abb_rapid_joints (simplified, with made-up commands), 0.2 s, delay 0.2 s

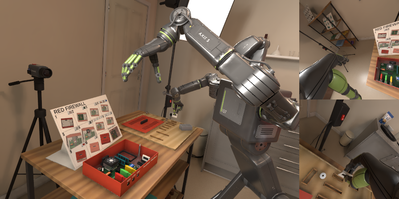R joints 80 119 -107 110 57 -88 133, 102 -650 89, 2 1 -100, -70 -71 -2, 3, tips 15 38 124, 24 56 125, 6 57 124, -10 42 56, -22 42 51. L joints 111 23 -69 71 71 -98 44, 578 119 478, 0 0 -100, -100 0 0, 96, tips 15 12 123, 21 -106 124, 4 -106 125, -13 -107 122, -28 -104 102. Torso joints 438. Base. Camera 708 723 568, -25 -93 -25, -97 23 11
T_ROB_R: MoveAbsJ [80.0,119.3,-106.6,110.2,57.2,-87.5,133.1], v10, fine, tool0;
T_ROB_R: g_MoveTo 3.0;
T_ROB_R: Set_thumb [15.1,38.2,123.6];
T_ROB_R: Set_index [24.1,55.5,125.2];
T_ROB_R: Set_middle [6.2,56.9,124.4];
T_ROB_R: Set_ring [-10.4,42.3,55.9];
T_ROB_R: Set_little [-22.0,41.8,50.9];
T_ROB_L: MoveAbsJ [111.2,22.9,-69.4,70.9,71.4,-98.4,44.1], v10, fine, tool0;
T_ROB_L: g_MoveTo 96.0;
T_ROB_L: Set_thumb [15.1,12.0,123.1];
T_ROB_L: Set_index [21.1,-105.6,124.2];
T_ROB_L: Set_middle [4.0,-106.2,125.3];
T_ROB_L: Set_ring [-12.5,-106.9,121.5];
T_ROB_L: Set_little [-28.1,-104.4,102.2];
Set_torso [438.5];
Set_base [0.0,0.0,0.0];

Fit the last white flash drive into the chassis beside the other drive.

T_ROB_R: MoveAbsJ [78.7,120.9,-97.0,117.1,58.4,-93.7,127.8], v300, fine, tool0;
T_ROB_R: g_MoveTo 0.0;
T_ROB_R: Set_thumb [17.1,55.3,117.6];
T_ROB_R: Set_index [22.1,45.5,121.2];
T_ROB_R: Set_middle [5.8,49.5,120.8];
T_ROB_R: Set_ring [-10.8,42.6,55.6];
T_ROB_R: Set_little [-21.6,41.8,51.1];
T_ROB_L: MoveAbsJ [111.2,22.9,-69.4,70.9,71.4,-98.4,44.0], v10, fine, tool0;
